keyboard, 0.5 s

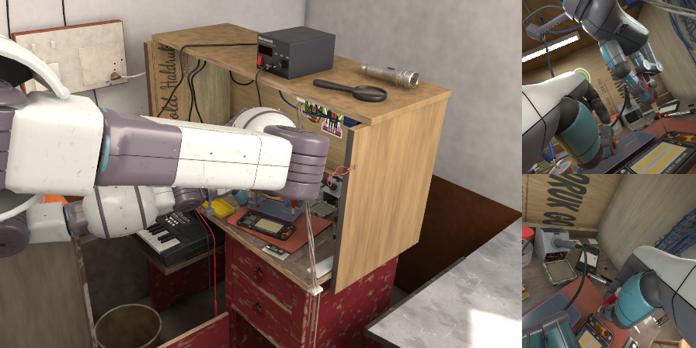R 109 734 1215, 9 100 2, 98 -8 -20, 0, tips 22 44 153, 25 70 155, 9 56 79. L 42 762 1288, 71 65 27, -54 75 -39, 0, tips 24 -45 133, 27 -72 135, 9 -54 93. Base. Camera 1592, 1 47 88, 100 -3 0

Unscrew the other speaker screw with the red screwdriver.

R> f2 L> d1 s1
